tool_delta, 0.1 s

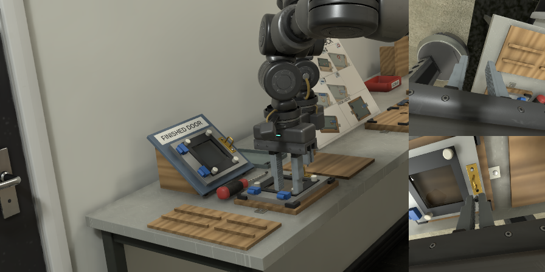R 194 497 1497, 0 100 0, 62 0 78, 8. L 112 441 1179, 0 100 0, -79 0 62, 31. Base. Camera 560, -3 27 96, 99 11 0

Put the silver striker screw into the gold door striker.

R500500503500500500492 L500500500 B500500500
